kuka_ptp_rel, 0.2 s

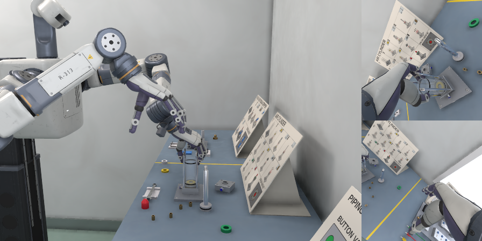R joints 54 73 -24 114 78 -88 22, 500 -371 337, 0 0 -100, 99 17 0, 96, tips 15 -12 123, 21 106 124, 4 106 125, -13 107 122, -28 104 102. L joints 99 6 -116 94 59 -80 89, 560 -3 132, 0 30 -95, -100 2 1, 40, tips 15 -18 124, 24 -73 125, 6 -73 125, -10 -43 56, -22 -41 51. Torso joints 711. Base. Camera 629 -1146 517, -9 98 -20, 100 9 -1

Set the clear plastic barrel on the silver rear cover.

R: PTP_REL {A1 0.07, A2 -0.08, A3 -0.04, A4 -0.05, A5 -0.05, A6 -0.06, A7 -0.01}
L: GRIP(25.4)
L: SET_thumb({thumb_x 0.1, thumb_y 2.2, thumb_z 0.3})
L: SET_index({index_x 0.4, index_y -1.8, index_z 0.0})
L: SET_middle({middle_x 0.0, middle_y -1.7, middle_z 0.4})
